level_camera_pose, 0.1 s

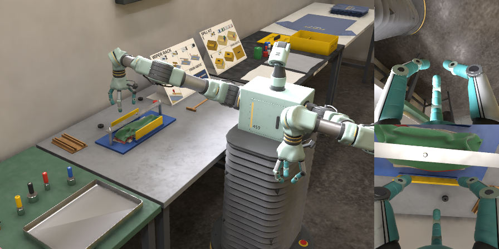R -316 860 1797, 0 100 0, -86 0 -50, 96, tips 0 -61 147, 47 27 147, -46 27 147. L 355 851 1182, 0 100 0, 83 0 -56, 31, tips 0 23 147, 20 -12 147, -21 -12 146. Base. Camera 1822, 0 48 88, 100 0 0
R421715699500600500414500450096t500500500i500500500m500500500 L589713546500600500583500444031t500500500i500500500m500500500 B500500500

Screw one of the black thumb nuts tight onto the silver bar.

R414715701499600500434499425078t500509500i490494500m510494500 L589713546500600500583500444032m500499500
